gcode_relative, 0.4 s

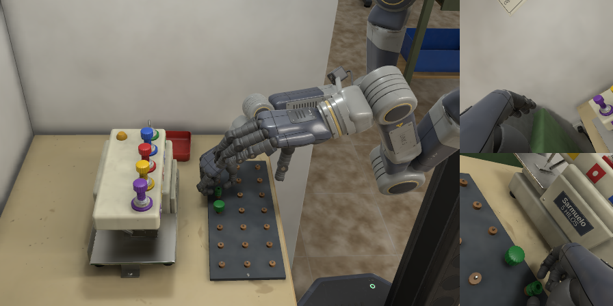R 475 -130 783, 0 0 -100, 93 36 0, 15, tips 17 26 106, 17 68 108, 6 43 74, -10 40 66, -21 39 60. L 467 191 1138, 47 0 -88, -88 -1 -47, 96, tips 15 12 123, 21 -106 124, 4 -106 125, -13 -107 122, -28 -104 102. Base. Camera 610 819 1661, -13 -78 -62, -99 14 4

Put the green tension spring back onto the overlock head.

T1 G91 G1 X-0.5 Y0.0 Z-2.7 A0.0 B0.0 C0.0 S11.7
T1 M100 (thumb) -0.1 4.0 -0.4
T1 M100 (index) 0.0 -4.1 -0.1
